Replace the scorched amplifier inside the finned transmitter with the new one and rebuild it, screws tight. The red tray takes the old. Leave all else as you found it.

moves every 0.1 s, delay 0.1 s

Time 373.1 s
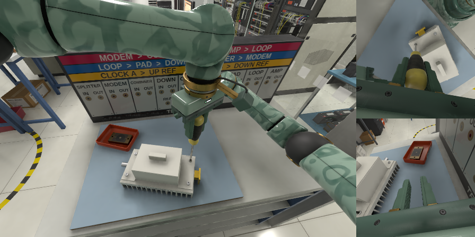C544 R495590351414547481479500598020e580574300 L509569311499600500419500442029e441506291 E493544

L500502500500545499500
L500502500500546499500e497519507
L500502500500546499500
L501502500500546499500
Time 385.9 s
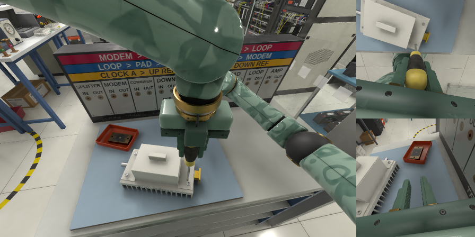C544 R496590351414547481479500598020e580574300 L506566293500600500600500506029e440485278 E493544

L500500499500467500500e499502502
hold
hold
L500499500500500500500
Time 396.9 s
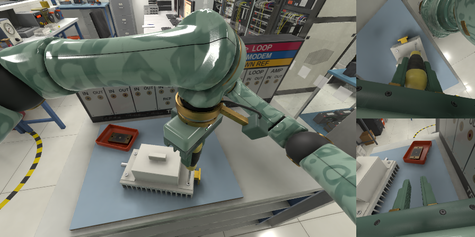C544 R496590351414547481479500598020e580574300 L506569292499600500426500433029e435525297 E493544

L499502499499556499500
L499502499499555499500e503518501
L499502499499556500500e501508500
L499502499500556500500e501504500
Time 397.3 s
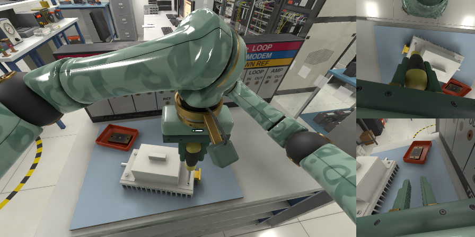C544 R496590350414547481479500598020e580574299 L506568292500600500400500498029e437534298 E493544

L499502499500555501500e501502500
L499502499499556501500e501501500
L499502499500556501500e500497500
L499502499500555501500e499497500
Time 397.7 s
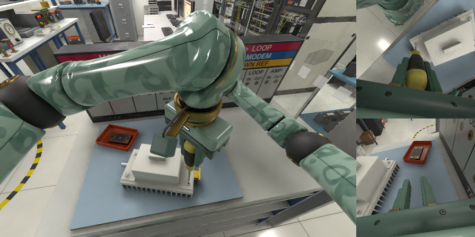C544 R495590351414547481479500598020e580574300 L506569292501600500439500579029e437536298 E493544

L499502500500556501500e500499500
L499502500500556501500e501500500
L499502500500556501500
L498502500500555501500
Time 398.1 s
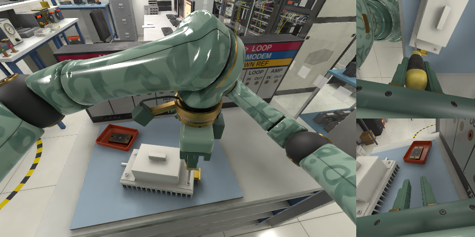C544 R495590351414547481479500598020e580574300 L506569292501600500507500600029e437535298 E493544

L499502500501555501500
L499502500501556500500
L499502500500552500500
L500502500500533500500
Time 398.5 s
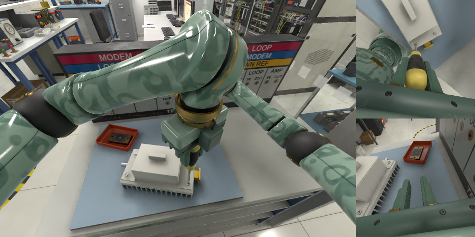C544 R495590351414547481479500598020e580574300 L506569292500600500578500562029e440542298 E493544

L500502500500513500500
hold
hold
L500497499500495500500
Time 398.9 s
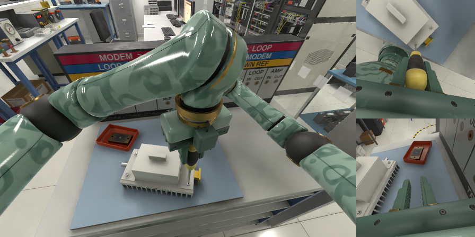C544 R496590351414547481479500598020e580574300 L506569292500600500593500537029e441544298 E493544

L500493499500487500500
L500493499500470500500
L499497499500454500500
L499499500500446500500e492481500
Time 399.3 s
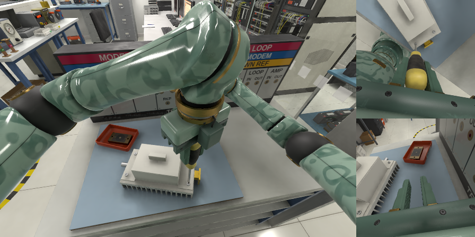C544 R495590351414547481479500598020e580574300 L506567292500600500576500564029e440540298 E493544

L500499500500444500500
L500499500500445500500
L500499500501444501500
L499499500500444501500e496477497
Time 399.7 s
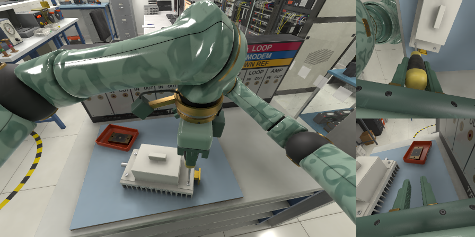C544 R495590351414547481479500598020e580574300 L506567292500600500503500600029e436531297 E493544

L500499500500445500500
L500499500501445500500
L499499500501445500500
L499499499500445500500
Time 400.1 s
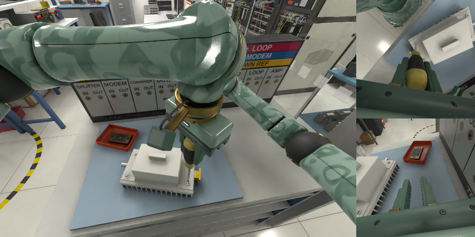C544 R495590351414547481479500598020e580574300 L506567292500600500428499569029e435519296 E493544

L500499499500445500500
L500499500500445501500
L500499500500445501500
L500499500501445500500
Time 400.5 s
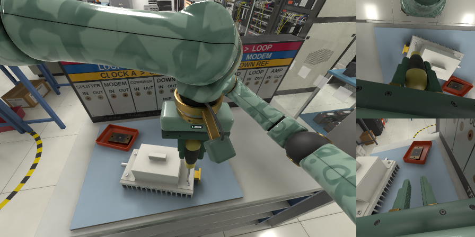C544 R495590351414547481479500598020e580574300 L506567292500600500400500493029e434507292 E493544

L499499500501445500500
L499499500500445500500
L500499500500444500500e509473483
L500499500500444501500
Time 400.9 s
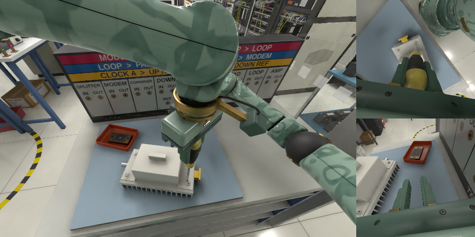C544 R496590351414547481479500598020e580574300 L506567293500600500439500421029e436496286 E493544

L500499499500445501500
L499499500500444500500e508484487
L499499500500444500500e502493494
L499499500500445500500e501499499
